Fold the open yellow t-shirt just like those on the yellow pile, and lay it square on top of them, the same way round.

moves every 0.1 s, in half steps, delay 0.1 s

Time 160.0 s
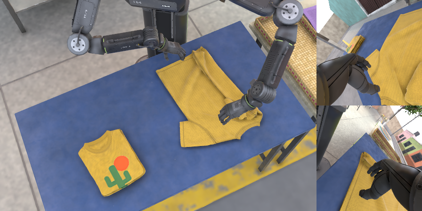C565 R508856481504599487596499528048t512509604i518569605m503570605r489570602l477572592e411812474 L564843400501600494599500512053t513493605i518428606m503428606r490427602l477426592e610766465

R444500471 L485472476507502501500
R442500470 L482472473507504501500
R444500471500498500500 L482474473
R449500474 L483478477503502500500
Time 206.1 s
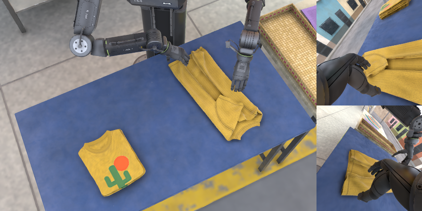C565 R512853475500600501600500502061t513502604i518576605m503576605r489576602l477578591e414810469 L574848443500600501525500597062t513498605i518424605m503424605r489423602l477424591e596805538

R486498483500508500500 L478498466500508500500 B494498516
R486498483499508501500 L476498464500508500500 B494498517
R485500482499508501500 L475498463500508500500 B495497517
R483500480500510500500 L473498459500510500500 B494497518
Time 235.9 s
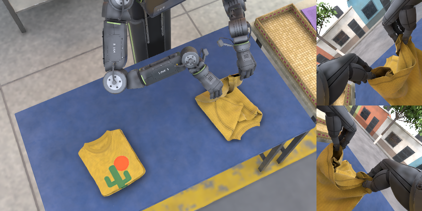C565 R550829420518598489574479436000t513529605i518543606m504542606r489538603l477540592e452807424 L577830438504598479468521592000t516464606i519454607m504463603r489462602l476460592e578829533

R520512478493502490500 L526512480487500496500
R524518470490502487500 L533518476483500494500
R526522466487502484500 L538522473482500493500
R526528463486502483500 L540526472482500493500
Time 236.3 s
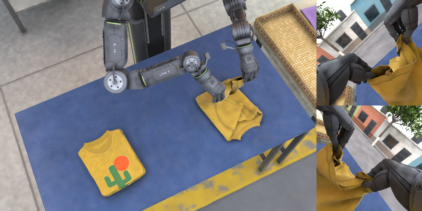C565 R554831416523596485572473436000t513530605i518543606m504542606r489538603l477540592e453809425 L582831434505596473468527591000t516464606i519454607m504463603r489462602l476460592e579829535

R526530463486502483500m501484491 L538530471480500494500
R526534463485502484500 L536534471479500493500
R524536465485502484500 L534538472479500493500
R521542468486502486500 L530542473480500491500
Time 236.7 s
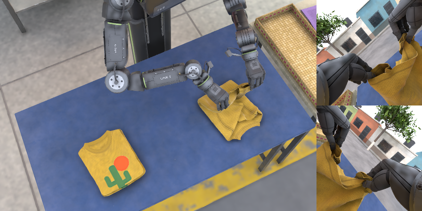C565 R559836409531592477568461438000t513530605i518543606m503542607r489538603l477540592e453812428 L588836429509592462470538587000t516464605i519454607m504464603r489462602l476460592e579829537

R519544470487500484500 L528544475482498493500
R514542475489500486500e507518518 L523542478483498494500m500506496
R513538479490500487500 L520538483484498496500
R509530483492500491500 L514530486487500496500
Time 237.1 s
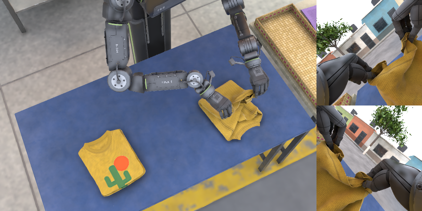C565 R563843403539587470564451441000t513530605i518543606m503542607r489538603l477540592e454815432 L594844423513587453471549582000t516464605i519454607m504464603r489462602l476460592e576830537

R506524489493500493500 L510524490492500497500t504456469
hold
hold
L500500503499500499500
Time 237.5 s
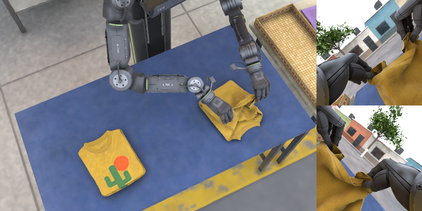C565 R564848401543584467562446443000t513530605i518543606m503542607r489538603l477540592e455818434 L596848421514584448472554579000t516464605i519453607m504464603r489462602l476460592e575831537

hold
hold
hold
hold
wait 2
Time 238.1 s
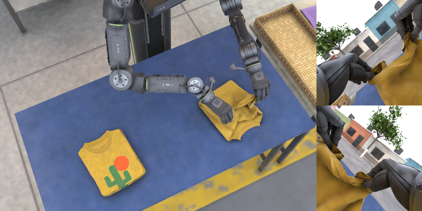C565 R564848400543584466562446443000t513530605i518543606m503542607r489538603l477540592e455818434 L596849421514584447472554579000t516464605i519453607m504464603r489462602l476460592e575831537

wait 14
R501504499 L500504497
R503510494 L504508493
R506518489501500501500 L506516489
R507524484 L509522486501500501500
R510532482 L510532482
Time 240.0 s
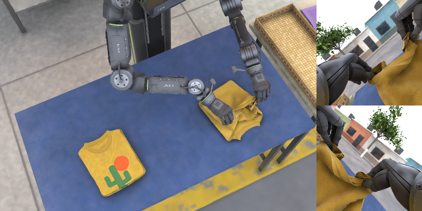C565 R565850399543584467562446443000t513530605i518543606m503542607r489538603l477540592e456818435 L597850420514584448472554579000t516464605i519453607m504464603r489462602l476460592e575831536

R511538480501500501500 L511538480503500500500
R510544482503500503500 L509544480504500501500
R509544483506500506500 L507544482508500503500
R507542487507500507500 L504542484508500503500
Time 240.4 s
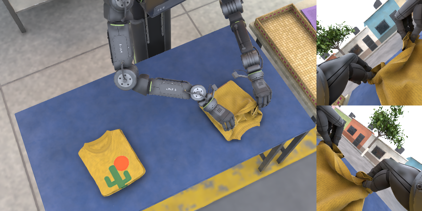C565 R567857396542585468563448442000t513530605i518543606m503542607r489538603l477540592e460819436 L599857416514585449472552580000t516464605i519453607m504464603r489462602l476460592e575831532

R504536490506500509500 L502536487508500503500
R503528494 L499528490507500501500
R501520496504500504500 L497520494506500503500
L497512497
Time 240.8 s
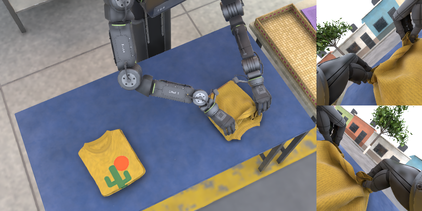C565 R568864394538588471565452441000t513530605i518543606m503542607r489538603l477540592e464819436 L599864414512588453471548583000t516464605i519453607m504464603r489462602l476460592e575830528

R500504500501500501500
hold
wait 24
Li498512496m499490502r501491500l499493501
Li498491501m500491501
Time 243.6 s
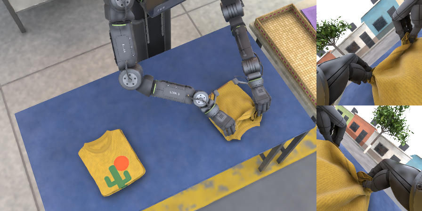C565 R568865394537588472565453440000t513530605i518543606m503542607r489538603l477540592e465819436 L599865414511588454470547583000t516464605i519453607m504464603r489462602l476460592e575830527

Li498487502m500491501r502489501l495484503
Li499489500m500484505r501482505l497483502
Li500489499m500482505r500482504l498483500
Li500489498m500481504r500481503l502487499
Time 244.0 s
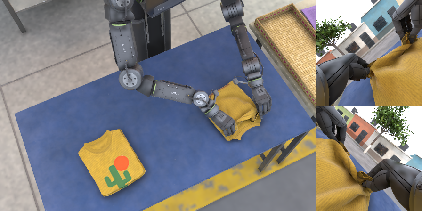C565 R568865394537588472565453440000t513530605i518543606m503542607r489538603l477540592e465819436 L599865414511588454470547583000t516444597i517432609m504450605r491448604l472445595e575830527

Li501489498m500480503r499481500l504489498
Li501489497m500480501r499481499l504489498
Li500489496m500481499r499483497l504490497
Li500491496m500484497r499485496l502490497
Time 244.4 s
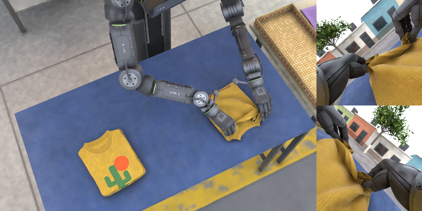C565 R568865394537588472565453440000t513530605i518543606m503542607r489538603l477540592e465819436 L599865414512588454470547583000t517430587i518413605m504425611r490423606l476430593e575830527

Lm500485496r499486495l499489496
Lm500486495r499490496l498490496
Lm500487494l498491496
Ll498491495
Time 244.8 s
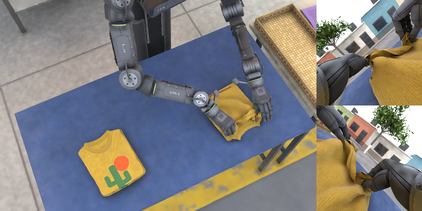C565 R568865394537588472565453440000t513530605i518543606m503542607r489538603l477540592e465819436 L599865414512588454470547583009t526426582i518404601m503405606r489405601l477418589e575830527

Ri498483492m500494496r501507500l499504500 Ll498492495
Ri499508502m500509500r501509500l499507500
Ri499508502m501509500r502509500l495516503
Ri499514502m502512501r501519505l496516503
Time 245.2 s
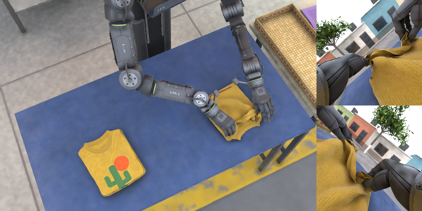C565 R568865394537588472565453440000t513535604i518548607m502547608r490544602l476543592e465819436 L599865414512588454470547583013t526426581i518404601m503396602r488403600l475408583e575830527

Ri499512500m501520503r500519504l498517501
Ri500512499m500520502r500519503l500518498
Ri500512498m500519500r499518500l501518497
Ri500512497m500516498r499518499l503517495
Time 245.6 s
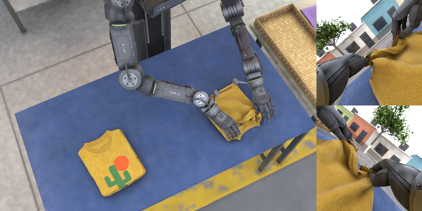C565 R568865394537588472565453440001t514560591i518576608m504571611r490564607l472564594e465819436 L599865414512588454470547583013t526425581i517403601m503396602r488403600l474407582e575830527

Ri500512496m500516497r499516497l504516494
Ri500511496m500515496r499514496l503510495
Rm500514495r499513495l500508496
Rm500513494r500512495l498508495
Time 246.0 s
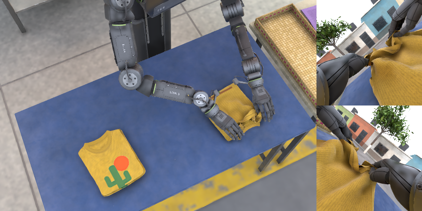C565 R568865394537588472565453440011t520569582i519594602m504591608r489585605l476583588e465819436 L599865414512588454470547583013t526425581i517403601m503396602r488403600l474407582e575830527

Rl498508495
Rt499504495r500504498
hold
R497498503 L499498504501500499500
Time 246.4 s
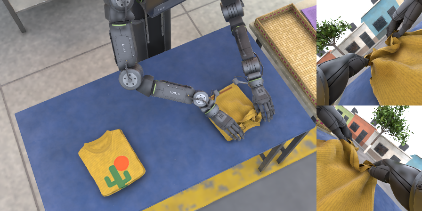C565 R568865394537588472565453440018t521570581i519596601m504604602r489597600l475591584e465819436 L599865414512588454470547583013t526425581i517403601m503396602r488403600l474407582e575830527

R493498504503500503500 L497498508504500501500
R486498508506500506500 L496498516507500501500
R479498513508500509500 L494500523511500503500
R474500514508500511500e483482477 L494498525513500504500
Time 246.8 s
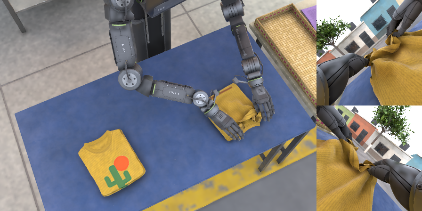C565 R567865394536589473566455439018t521570581i519597601m504604602r489597599l474592582e464818435 L599865415511589456470545584013t526425581i517403601m503396602r488403600l474407582e576830527

R479500513508498511500 L493498524513502504500
R484500510 L496498518510502504500
R490500507504500504500
hold
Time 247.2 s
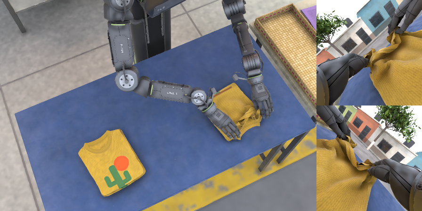C565 R563865396531592477569462438018t521570581i519597601m504604602r489597599l474592582e461816432 L598865419509592463470538587013t526425581i517403601m503396602r488403600l474407582e578829530

hold
hold
Lt496497496
Lt508507505
Lt516513507
